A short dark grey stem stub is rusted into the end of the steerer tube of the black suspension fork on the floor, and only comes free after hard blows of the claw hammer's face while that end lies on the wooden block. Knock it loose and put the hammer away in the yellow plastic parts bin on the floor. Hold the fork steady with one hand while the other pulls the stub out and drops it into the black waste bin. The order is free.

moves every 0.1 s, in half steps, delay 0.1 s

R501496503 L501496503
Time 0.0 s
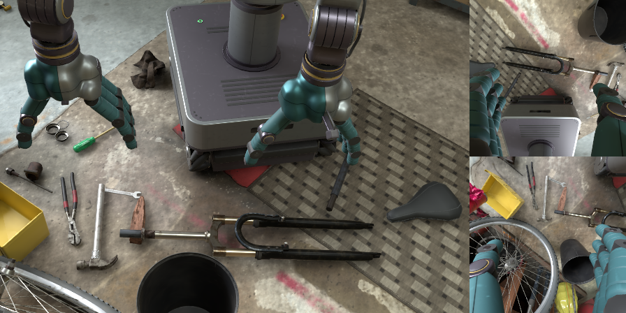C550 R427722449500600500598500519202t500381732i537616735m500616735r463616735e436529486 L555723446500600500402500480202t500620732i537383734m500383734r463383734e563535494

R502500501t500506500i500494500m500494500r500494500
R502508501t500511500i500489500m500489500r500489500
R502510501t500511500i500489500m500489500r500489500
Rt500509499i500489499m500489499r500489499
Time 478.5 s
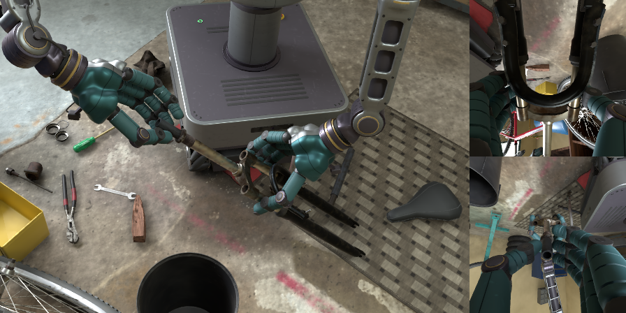C550 R474724459575566502497500600021t500473732i537520734m500522735r463523734e385598543 L537776462434575498503500400125t500582732i537428735m500428735r463423735e594604498

Ri500495500m500501500r500496500
Ri500495500r500496500
Ri500495500r500496500
Ri500495500r500496500
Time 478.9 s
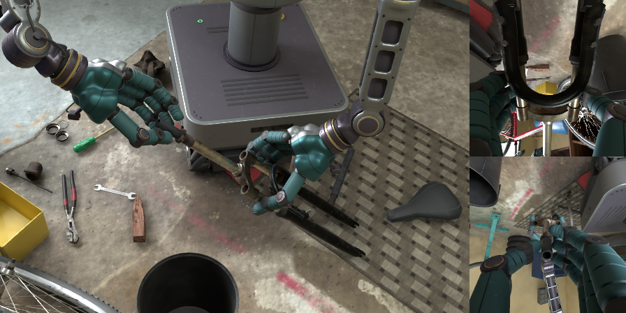C550 R474724459575566502497500600023t500471732i537514735m500522735r463518734e385598543 L537776462434575498503500400125t500582732i537429735m500428735r463423735e594604498

Ri500495500r500496500
Rr500495500
Rr500495500
Rr500495500
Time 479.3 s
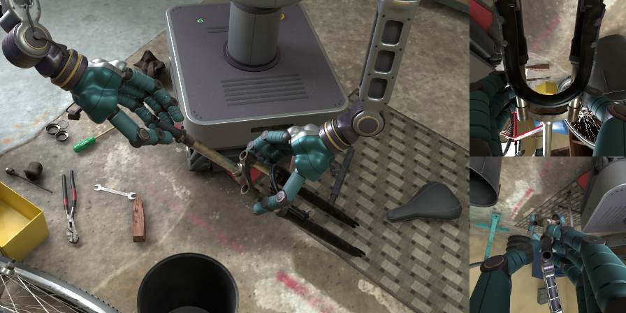C550 R474724459575566502497500600023t500471732i537509735m500522735r463513734e385598543 L537776462434575498503500400125t500582732i537429735m500428735r463423735e594604498

Rt500503499i500498499m500497499r500499499
Rt500510497i500495498m500493498r500497498
Rt500504500i500500501m500495500r500499500
Rt500502499i500499500m500498499
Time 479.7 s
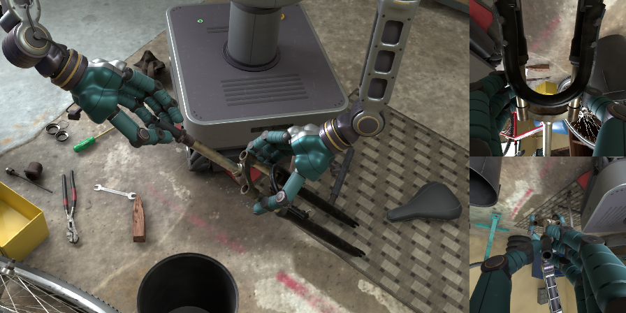C550 R474724459575566502497500600019t500473731i537506733m500521735r463509733e385598543 L537776462434575498503500400125t500582732i537429735m500428735r463423735e594604498

Rt500508497i500497498m500494497r500497499
Rt500515494i500492496m500490496r500493497
Rt500516493m500490496r500493496
Rt500515494i500495498m500488496r500494498
Rt500514495i500497499m500487496
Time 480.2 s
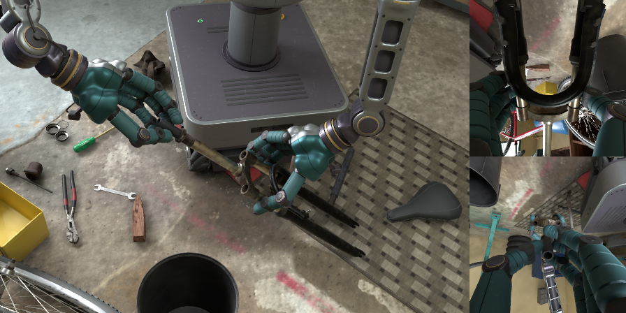C550 R475724459575566502497500600018t500476730i537501731m500522735r463504731e385598543 L537776462434575498503500400125t500582732i537428735m500428735r463423735e594604498

hold
Rm500486495
Ri500499500m500485495r500499500
Rt500510496m500488496
Rt500503499m500496499
Rt500499500i500501500m500501500r500501500
Rt500499500i500502500r500502500
Rt500499499i500503500m500502500r500503500
Rt500498499i500504500m500503500r500504500
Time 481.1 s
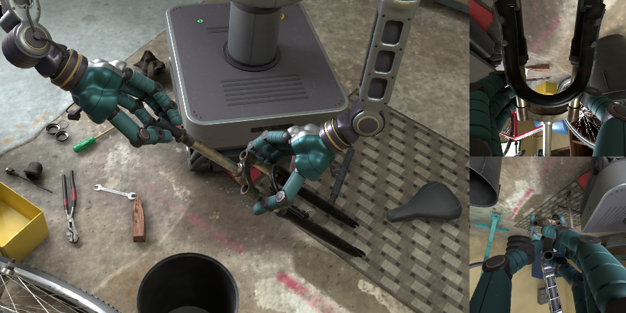C550 R474724459575566502497500600021t500475731i537499730m500524735r463501731e385598543 L537776462434575498503500400125t500582732i537428735m500428735r463423735e594604498

Rt500495500i500509501m500506500r500509501
Rt500491501i500519503r500518503
Rt500490501i500519503m500502499r500520503
Rt500493501i500518503m500499500r500516503
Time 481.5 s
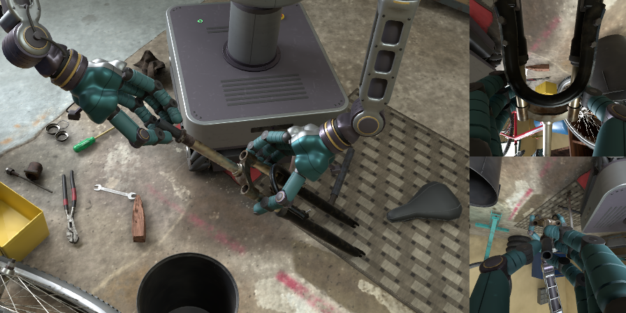C550 R474724459575566502497500600030t500470731i537508731m500528735r463510732e385598543 L537776462434575498503500400125t500582732i537428735m500428735r463423735e594604498

Rt500499501i500511502m500498500
R504494502t500503501m500499500r500504501
R504492502t500502500i500498500m500497499r500498500
R503492503t500505500i500496500m500494500r500495500
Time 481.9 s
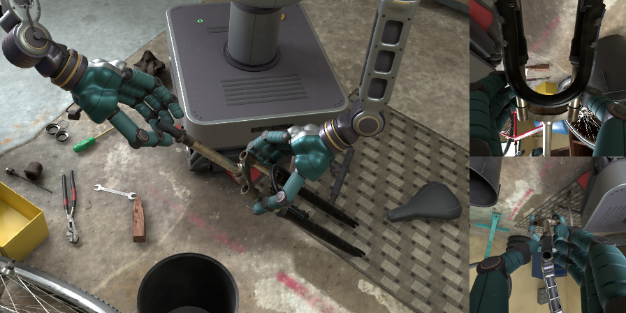C550 R475724459575566502497500600034t500465732i537525734m500528735r463525734e385598543 L537776462434575498503500400125t500582732i537428735m500428735r463423735e594604498

Rt500505500
Rt500505500i500496500m500495500r500495500
Rt500505500i500496500m500494500r500495500
Rt500505500i500496500m500494500r500495500
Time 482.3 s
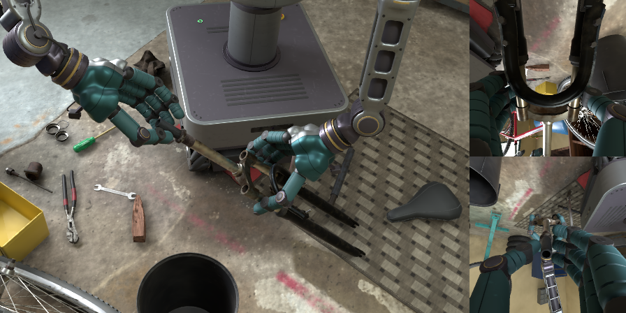C550 R475723460575566502497500600024t500470732i537521734m500522735r463521734e385598544 L537776462434575498503500400125t500582732i537428735m500428735r463423735e594604498

Rt500500499i500496500m500499500r500495500
Rt500500499i500496500m500500499r500495500
Ri500496500r500495500
Ri500496500r500495500
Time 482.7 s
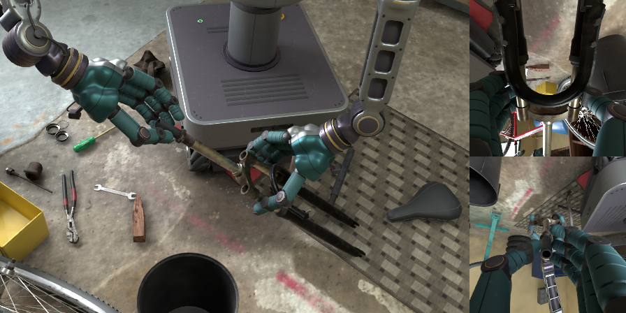C550 R475723459575566502497500600022t500471732i537517734m500521735r463515734e385598544 L537776462434575498503500400125t500582732i537428735m500428735r463423735e594604498

Rt500500501i500496500r500495500
Ri500496500
Ri500496500
Rt500506498i500499499m500497499r500498499
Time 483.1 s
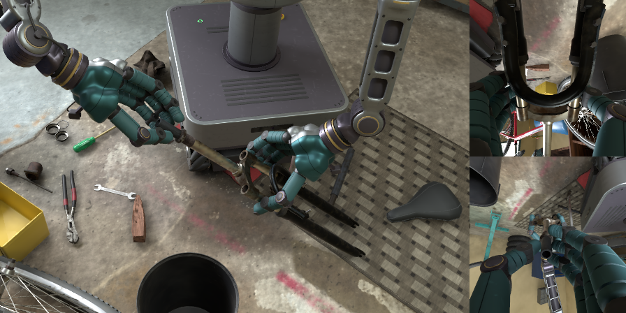C550 R475723459575566502497500600023t500470732i537512734m500521735r463509735e385598544 L537776462434575498503500400125t500582732i537428735m500428735r463423735e594604498

Rt500511496i500497498m500494498r500496498
Rt500509496i500499498m500495498r500497498
Rt500508497i500498499m500493498r500497499
hold
Rt500507498m500492498r500498500
hold
Rt500508497i500499500
Rt500509497m500491497
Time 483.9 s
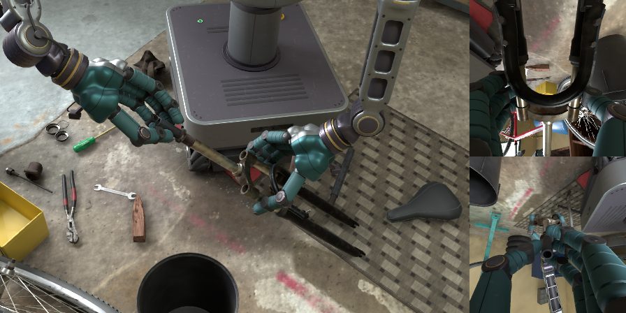C550 R475723459575566502497500600019t500474731i537507732m500521735r463504733e385598543 L537776462434575498503500400125t500582732i537428735m500428735r463423735e594604498

Ri500498500r500499499
Rt500510497
Rm500490497
Ri500499500r500499500
Rt500511496m500489496r500499500
Ri500498499r500498500
Rm500488496
Rt500508497m500493497
Rt500521498i500500504m500488500r500501503
Rt500548496i500503509m500490506r500500506
Rt500574485i500507514m500491511r500510514
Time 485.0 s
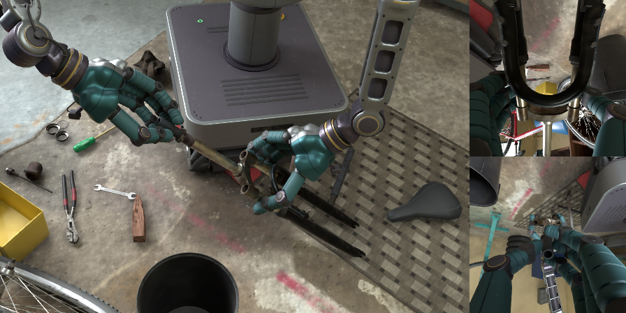C550 R475723459575566502497500600018t500477733i537505734m500523737r463502734e385598543 L537776462434575498503500400125t500581732i537428735m500428735r463423735e594604498

Rt500579476i500516514m500496509
Rt500564473i500505507m500476501r500513510
Ri500498501r500503503
Rt500535480i500492499m500469500r500493499
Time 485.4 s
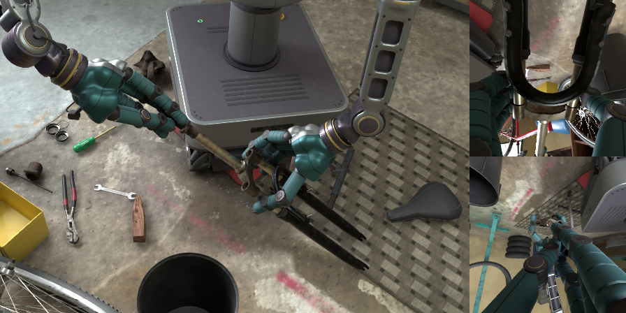C550 R475723459575566502497500600017t500517737i537518749m500563751r463516749e385598543 L538776462434575498501499400122t500579732i537434735m500429735r463420734e594604499

Ri500454480m500421484r500448475
Rt500519485i500402390m500353398r500401380 L502486496
Rt500501484i500439310m500374308r500449303
Rt500489484i500518312m500452283r500531312 Lt500479498i500508499m500510499r500516500
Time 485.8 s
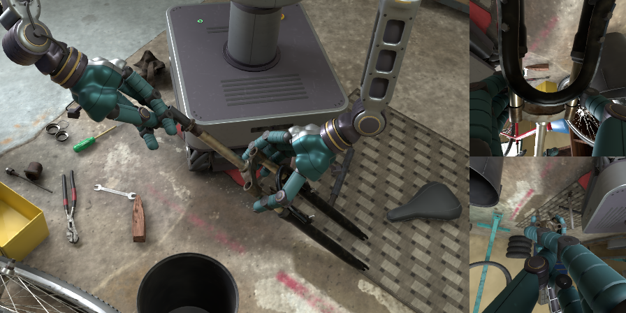C550 R474724460575566501498502600000t500519735i537437692m500533750r463433685e384598545 L538775461434575497502498400113t500575732i537438734m500434734r463425734e594603498

Rt500494485i500561386m500460285r500565391 Li500507499
Rt500505487i500548460m500475288r500552459
Rt500508491i500548462m500502292 Li500504500
Rt500509492m500510291
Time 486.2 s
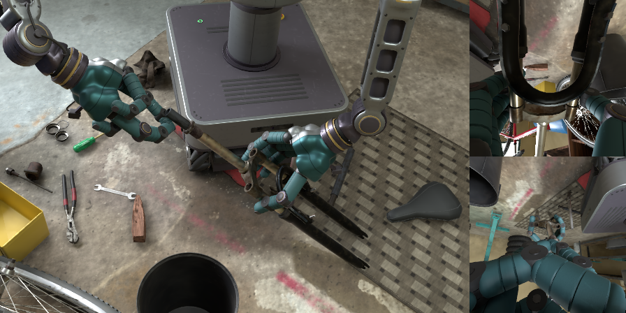C550 R475724460575566502497501600000t500491728i537433574m500506740r463432571e384598544 L538775460434575496504498400112t500576732i537440734m500436734r463426734e594603498

Rt500508494m500512292
R501494498t500510493m500516293
R499498497m500519294
R496502498t500515493m500522295
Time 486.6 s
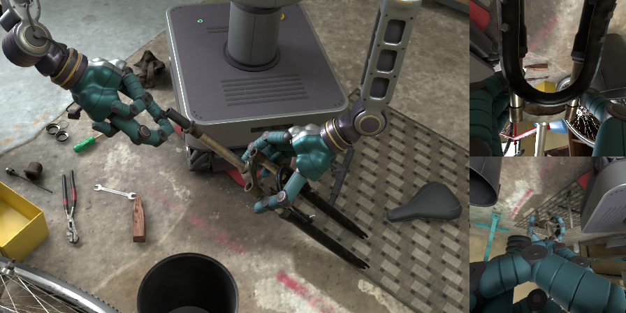C550 R474724460575566502497501600000t500481725i537433574m500497736r463432571e385598544 L538775460434575496504498400112t500576732i537440734m500436734r463426734e595603498

R495506502t500516494
R490508503t500518493m500526296
R488508502t500518494m500511297
R488508502t500519493m500505298
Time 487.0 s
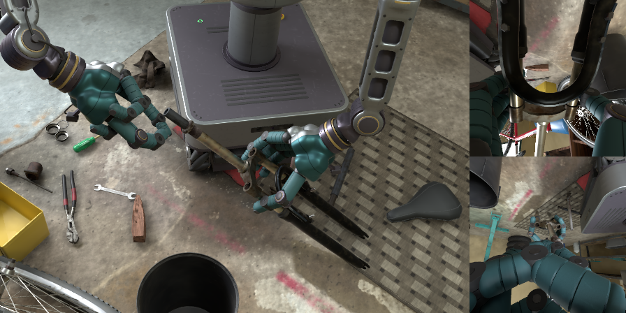C550 R473726459575566502497500600000t500478723i537433574m500494735r463432571e385600544 L537776461434575497503498400112t500576732i537440734m500436734r463426734e594604499

R490508503t500517495m500504299
R491510501t500518495m500503299
R489510500m500504300
R491508501m500504300
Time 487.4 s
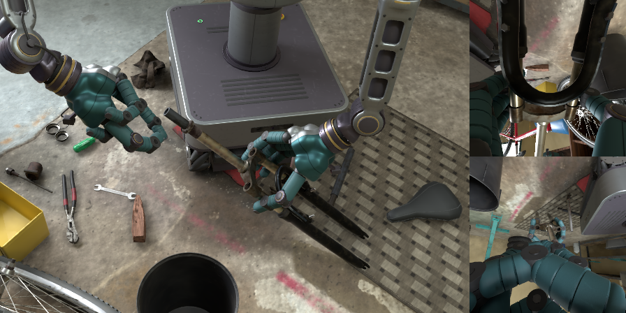C550 R470728459575566502497500600000t500476722i537433574m500492735r463432571e386602544 L537776461434575497503498400112t500576732i537440734m500436734r463426734e594604498

R493504501
hold
R497498501
hold
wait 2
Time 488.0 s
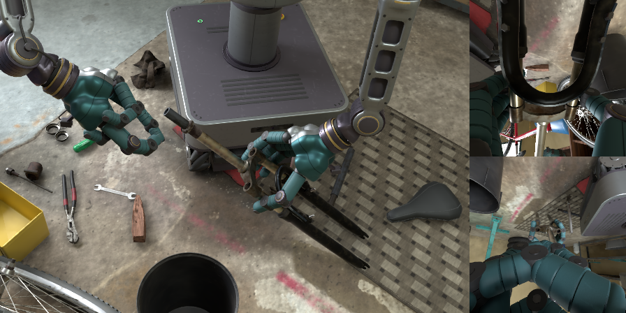C550 R469730459575566502497500600000t500476722i537433574m500492735r463432571e387603544 L537776461434575497503498400112t500576732i537440734m500436734r463426734e594604498

R488484502
R473472502
R459460500
R457458500
R460458499
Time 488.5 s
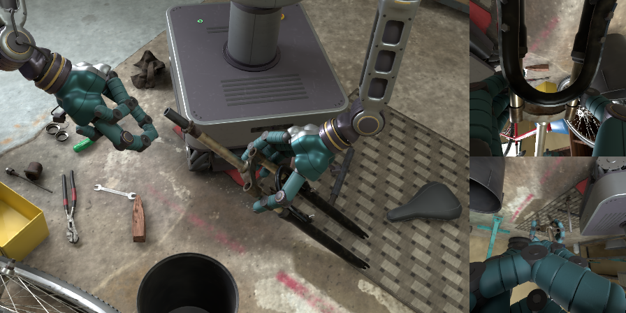C550 R464726459575566502497500600000t500476722i537433574m500492735r463432571e385600546 L537776461434575497503498400112t500576732i537440734m500436734r463426734e594604498

R465462501
R471468501
R476474501
hold
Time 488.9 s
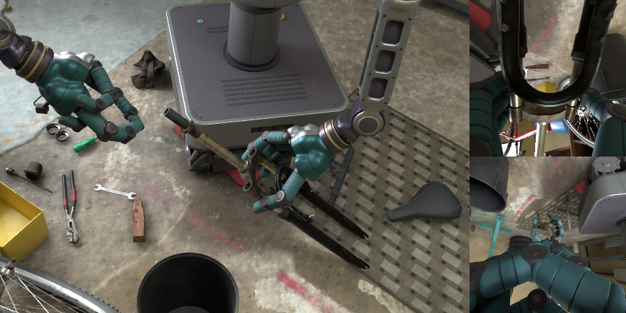C550 R457719459575566502497501600000t500476722i537433574m500492735r463432571e382595548 L537776461434575497503498400112t500576732i537440734m500436734r463426734e594604499

R497492501
hold
hold
hold
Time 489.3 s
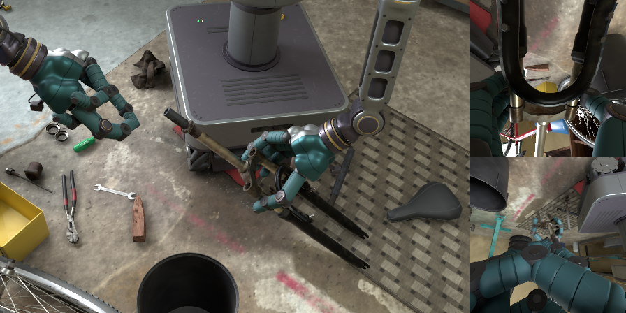C550 R455718459575566502497500600000t500476722i537433574m500492735r463432571e382594548 L537776461434575497503498400112t500576732i537440734m500436734r463426734e594604499

Rt500507500i500532469m500485307r500535467
R501496503t500487509i500499515m500446355r500501511
Rt500443518i500505593m500444429r500502588
Rt500420514i500571657m500499488r500562655
Rt500416509i500675647m500590515r500663655
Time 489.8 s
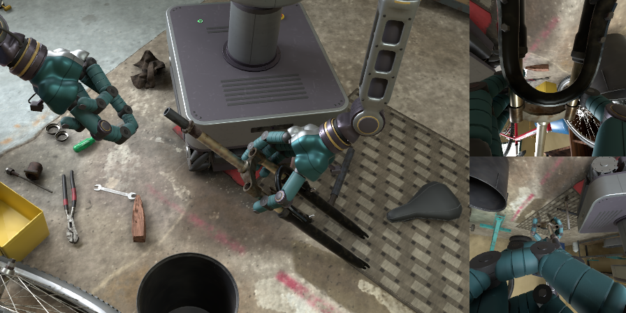C550 R455718459575566502497500600000t500445735i537426621m500461708r463425615e382594548 L537776461434575497503498400112t500576732i537440734m500436734r463426734e594604498

Rt500452494i500729553m500659549r500736557
Rt500471492m500627519
Rt500487495i500584463m500562492r500587467
Rt500494497i500524482m500523492r500522483
